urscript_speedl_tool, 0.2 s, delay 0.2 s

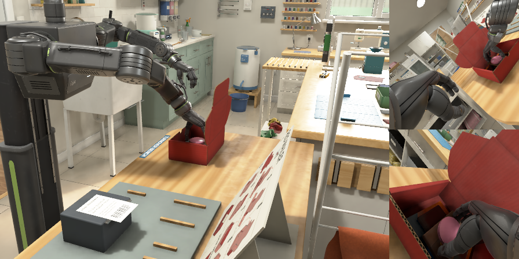R 19 487 1235, 0 100 0, 100 0 -9, 66, tips 13 0 105, 18 78 105, 3 78 105, -10 77 103, -24 77 90. L -22 357 1521, 23 95 -19, -78 30 55, 28, tips 12 -19 104, 20 -60 105, 5 -60 105, -8 -33 56, -18 -32 50. Base. Camera 535, 1 34 94, 100 -2 0

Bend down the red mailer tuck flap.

speedl(in_tool([-0.001, -0.001, -0.044, 0.00, 0.00, 0.00]), a=5) # right
rq_move(42) # right
set_thumb([0.000, 0.000, 0.000]) # right
set_index([0.000, 0.000, 0.000]) # right
set_middle([0.000, 0.000, 0.000]) # right
set_ring([0.000, 0.000, 0.000]) # right
set_little([0.000, 0.000, 0.000]) # right
speedl(in_tool([0.000, 0.000, 0.000, 0.00, 0.00, 0.00]), a=5) # left
rq_move(168) # left
set_thumb([0.000, 0.000, 0.000]) # left
set_index([0.000, 0.000, 0.000]) # left
set_middle([0.000, 0.000, 0.000]) # left
set_ring([0.000, 0.000, 0.000]) # left
set_little([0.000, 0.000, 0.000]) # left
set_base([0.000, 0.000, 0.00])
